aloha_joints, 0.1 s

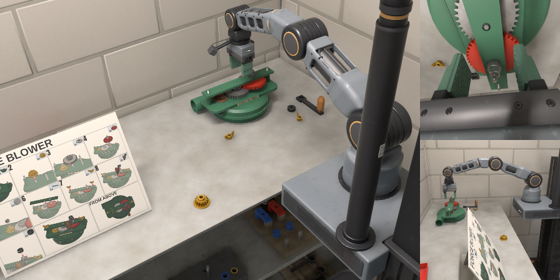R joints 2 61 45 -1 74 -91, 683 -19 162, -1 -1 -100, 100 0 -1, 58. Torso joints 583. Base. Camera -552 787 1015, 69 -37 -62, -52 -85 -7
[0.027, 1.066, 0.781, -0.011, 1.300, -1.592, 0.62, 0.583, 0.000, 0.000, 0.000]

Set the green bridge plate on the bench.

[0.024, 1.067, 0.789, -0.012, 1.290, -1.589, 0.62, 0.583, 0.000, 0.000, 0.000]
